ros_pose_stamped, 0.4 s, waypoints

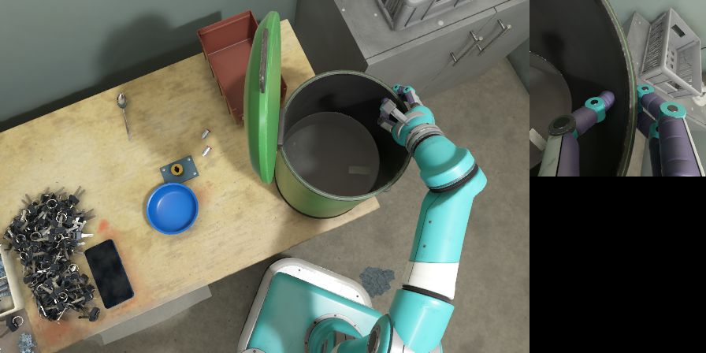R 558 120 324, 67 44 -60, 74 -36 56, 0, tips 0 -10 122, 10 9 123, -10 0 121. Camera 198 233 1041, 18 8 -98, 37 -93 0
pose: {position: {x: 0.5584, y: 0.1201, z: 0.3236}, orientation: {x: 0.694, y: 0.563, z: 0.447, w: 0.043}}
gripper: {position: 0.0000}
thumb: {thumb_x: 0.0000, thumb_y: -0.0100, thumb_z: 0.1219}
index: {index_x: 0.0097, index_y: 0.0087, index_z: 0.1227}
middle: {middle_x: -0.0097, middle_y: 0.0001, middle_z: 0.1207}

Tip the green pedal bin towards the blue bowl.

pose: {position: {x: 0.5762, y: 0.0773, z: 0.3267}, orientation: {x: 0.714, y: 0.519, z: 0.457, w: 0.108}}
thumb: {thumb_x: 0.0000, thumb_y: 0.0159, thumb_z: 0.1059}
index: {index_x: 0.0097, index_y: -0.0094, index_z: 0.1121}
middle: {middle_x: -0.0097, middle_y: -0.0120, middle_z: 0.1137}
